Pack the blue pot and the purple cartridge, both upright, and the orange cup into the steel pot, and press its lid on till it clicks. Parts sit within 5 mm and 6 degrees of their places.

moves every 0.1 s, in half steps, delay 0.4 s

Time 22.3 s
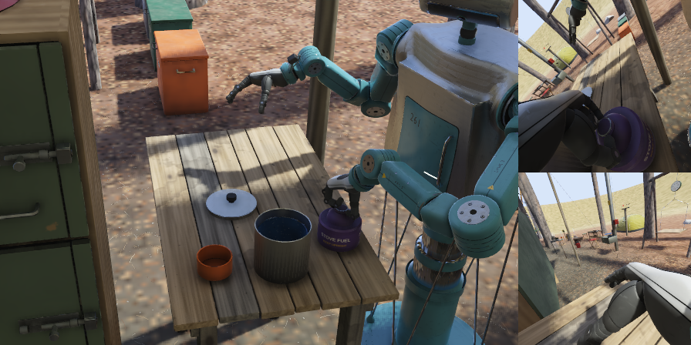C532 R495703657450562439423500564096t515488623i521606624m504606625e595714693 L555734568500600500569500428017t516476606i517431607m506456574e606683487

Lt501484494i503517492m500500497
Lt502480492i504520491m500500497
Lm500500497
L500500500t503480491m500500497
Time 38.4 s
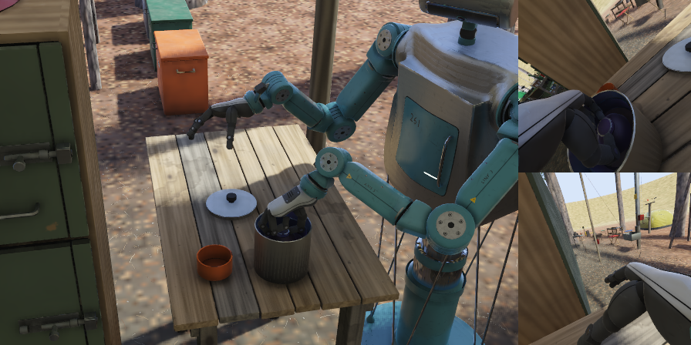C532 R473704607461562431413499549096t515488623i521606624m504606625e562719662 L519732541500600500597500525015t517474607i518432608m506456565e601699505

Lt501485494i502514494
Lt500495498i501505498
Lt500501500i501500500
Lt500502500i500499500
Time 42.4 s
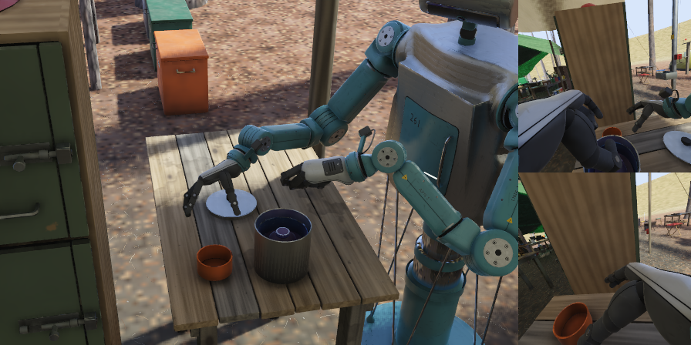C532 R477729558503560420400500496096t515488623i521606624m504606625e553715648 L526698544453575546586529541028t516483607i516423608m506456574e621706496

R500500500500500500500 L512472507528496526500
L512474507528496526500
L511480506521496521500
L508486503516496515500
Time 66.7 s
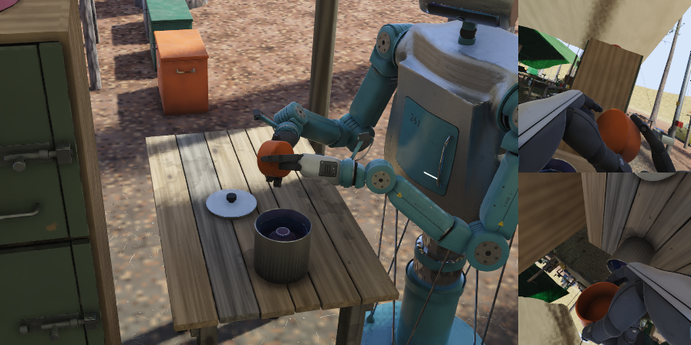C532 R513693564486451414493587452078t515500624i521593625m504594625e575724657 L518691559428529563569539561072t515512623i515394624m506456574e629723524

Lt500489502i500507502
Li500509501
Li500508501
Lt500501500i500505500
Lt499500500i500501500
Lt500495501i500504501m500500499
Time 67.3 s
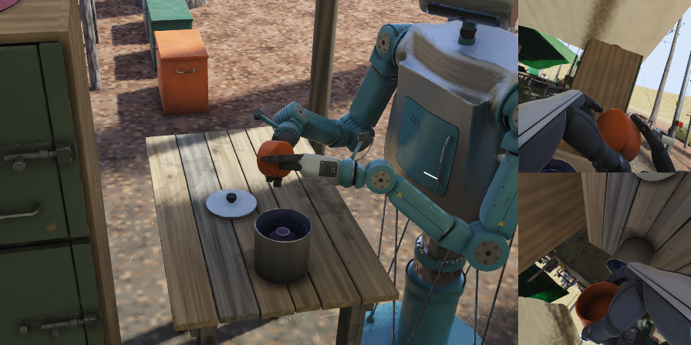C532 R513693564486451414493587452078t515500624i521593625m504594625e575724657 L518691559428529563569539561065t515507624i515397625m506456574e629723524

Lt500488501i500510501m500500497
Lt500485501i500513501
Lm500500497
Li501512501m500500497
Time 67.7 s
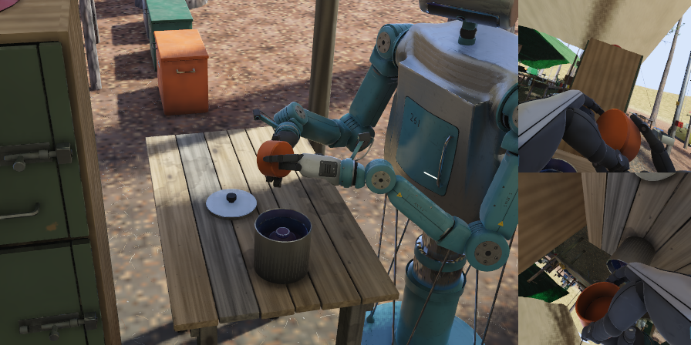C532 R513693564486451414493587452078t515500624i521593625m504594625e575724657 L518691559428529563569539561057t515503625i515405625m506456574e629723524

Lm500500497
Lm500500497
Lm500500497
hold
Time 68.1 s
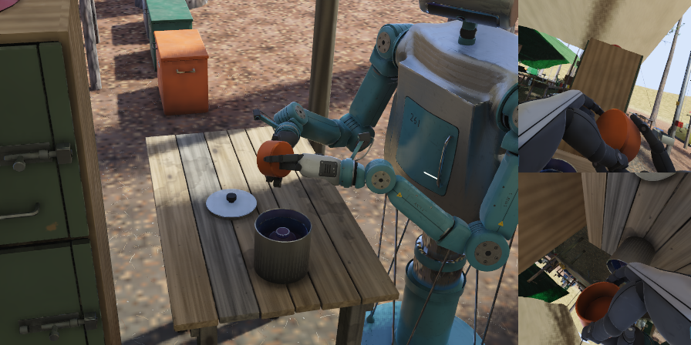C532 R513693564486451414493587452078t515500624i521593625m504594625e575724657 L518691559428529563569539561054t515500625i515407626m506456570e629723524

Lm500500497
hold
hold
Rt500508501i500495501m500498500 Lm500499498
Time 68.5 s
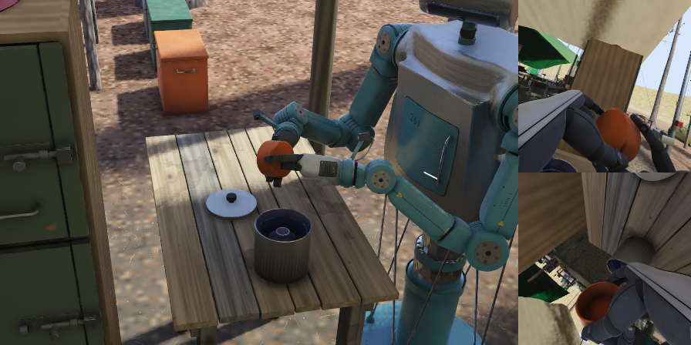C532 R513693564486451414493587451078t515500624i521593625m504594625e575724657 L518691559428529563569539561054t515500625i515407626m506456566e629723524

Rt500501500i500499500m500499500
Rt500499500i500501500m500501500
Rt500499500i500501500m500502500
Rt500498500i500502500m500502500
Rt500498500i500502500m500503500
Rt500493500i500507500m500507500
Rt500491499i500507500m500510500
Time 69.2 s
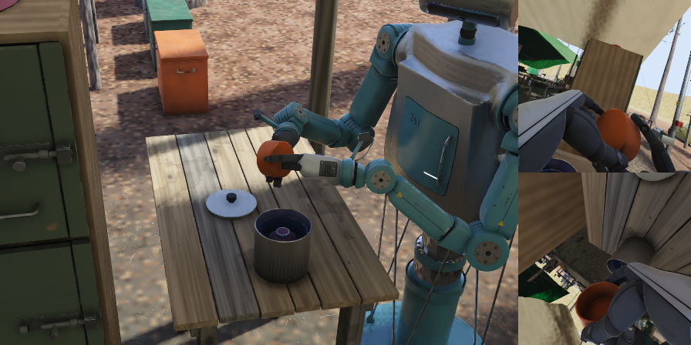C532 R513693564486451414493587451081t515498624i521595625m504595625e575724657 L518691559428529563569539561054t515500625i515407626m506455562e629723524

Ri500507499
hold
hold
hold
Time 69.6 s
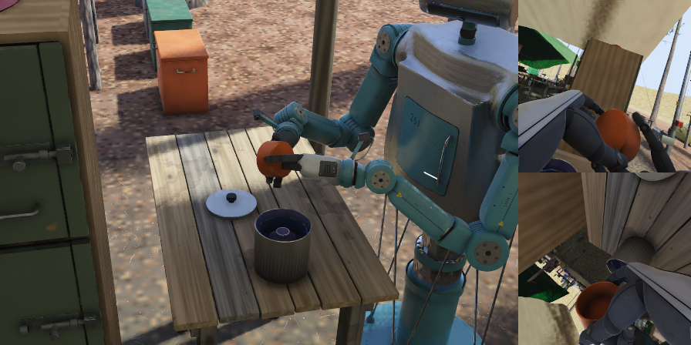C532 R513693564486451414493587452093t515493624i521601625m504601625e575724657 L518691559428529563569539561054t515500625i515407626m506455562e629723524

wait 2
R501506508
R506518532
R506530555503500502500 L506498495498500499500
R499534570510500510500 L523492480497500498500
R489528567518500516500 L533490467492502494500
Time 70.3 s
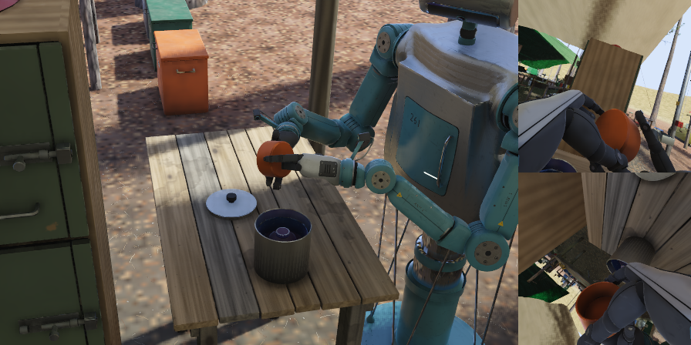C532 R513693564486451414493587452096t515488623i521605625m504606625e575724657 L518691559428529563569539561054t515500625i515407626m506455562e629723524

R479516547524502521500 L526498467485504486500t502487501i500512501
R470504530526502525500 L511506476479504479500
R466500522529502528500 L501512483474504475500
R467500523529502528500 L494514488474506475500
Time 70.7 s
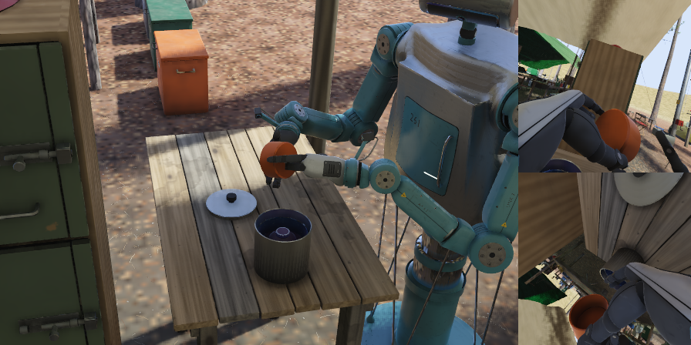C532 R513700576488455412489589456096t515488623i521605625m504606625e579724666 L521690556428531562569539560054t515500625i515407626m506455562e631723522

R469498521529504528500 L493516490474506475500
R469498521528504526500 L493516490474504475500
R470498520529502525500 L491516488474504475500
R471498521529502525500 L491518488475504473500e456460472
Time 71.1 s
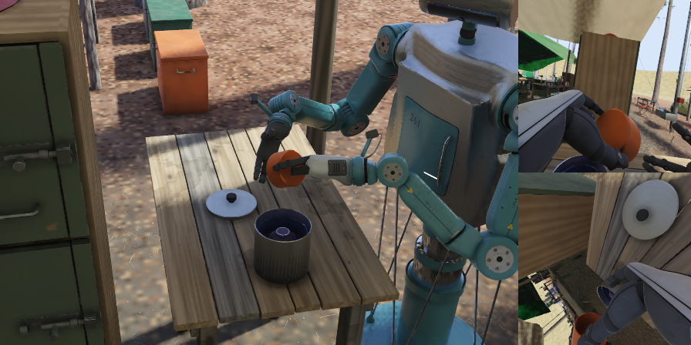C532 R507702583493472404472593475096t515488623i521605625m504606625e574720674 L523692551436551558577537552054t516500625i515407626m506455562e629718510

R471498521529502528500 L491516488474504475500
R471498521529502528500 L493516490474506475500
R469498521528502526500 L492514491474506475500t500487501
R470498520528502526500 L491514488474504475500
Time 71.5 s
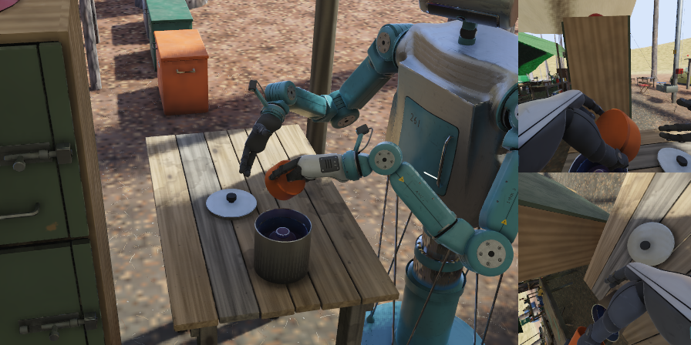C532 R501702587495492400454589495096t515488623i521605625m504606625e566716678 L522697548449572548585531543054t516500625i515407626m506455562e621711503

R471500521529504525500 L490516487474504475500
R471500521529504525500 L490516487474506475500
R471498518528502526500 L490516490474506475500
R471498518529502528500 L492518491474504475500
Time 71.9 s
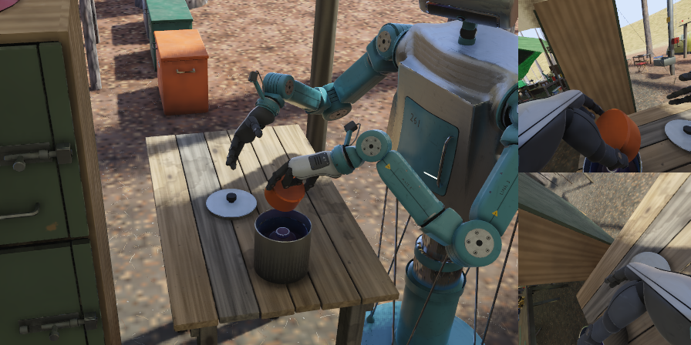C532 R494702592493512401438577513096t515488623i521605625m504606625e561711681 L521701545465587534591523534054t516500625i515407626m506455562e612703499

R473500519529502528500 L492518494474504475500
R473500519528502526500 L494518498477504477500
R473500519528502526500 L496514499483504482500
R473500519528504526500 L497510500489502489500
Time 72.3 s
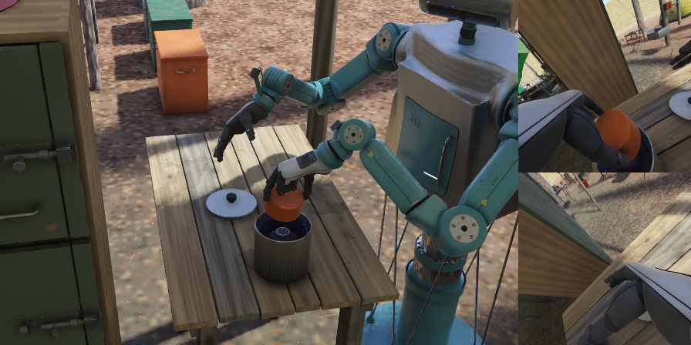C532 R488703596487531406425559529096t515488623i521605625m504606625e556707683 L519705542483597517595511528054t516500625i515407626m506455562e603696499

R473500519531504526500 L500504500494500495500t499487501i501512501
R472500516531502526500
R472500516528502526500
R475502516525502524500
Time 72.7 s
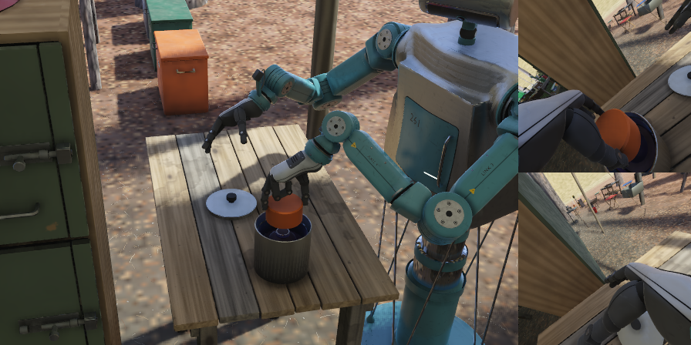C532 R482704600478546414416536541096t515488623i521605625m504606625e554705684 L519709541498600503597501524054t516500625i515407626m506455562e596690503

R482502514521502519500
R488500509513502513500e495492504
R495500504505500506500
R497500500502500501500
